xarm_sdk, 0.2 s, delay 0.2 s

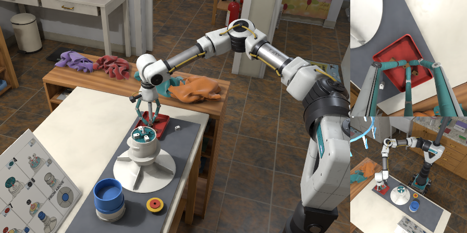R 653 -346 28, 0 0 -100, 43 -90 0, 9, tips 0 -13 199, 8 3 198, -10 5 198. Base. Camera 322 717 979, 15 -76 -63, -97 -23 4
arm.set_servo_cartesian([653.2, -346.2, 28.3, 179.9, -0.1, 25.3])
arm.set_gripper_position(46)
arm.move_thumb(0.0, -13.4, 198.6)
arm.move_index(7.8, 3.3, 197.7)
arm.move_middle(-10.2, 5.2, 198.2)
base.move(0.0, 0.0, 0.0)

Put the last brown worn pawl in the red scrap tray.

arm.set_servo_cartesian([653.1, -346.1, 28.4, 179.9, -0.1, 25.3])
arm.set_gripper_position(57)
arm.move_thumb(0.0, -14.4, 198.9)
arm.move_index(8.9, 4.5, 197.8)
arm.move_middle(-11.2, 5.4, 198.3)
